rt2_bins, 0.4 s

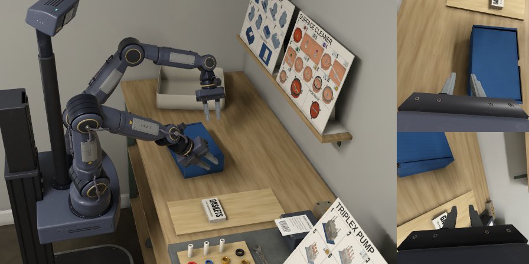R 481 -230 1016, 73 5 -68, 67 -22 71, 28. L 594 101 994, 3 -47 -88, -100 -6 0, 35. Base. Camera -1 -1622 2102, 25 80 -54, 96 -27 4

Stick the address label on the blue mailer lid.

0 152 58 125 124 105 116 191 98 117 139 148 129 128 254 128 128 128
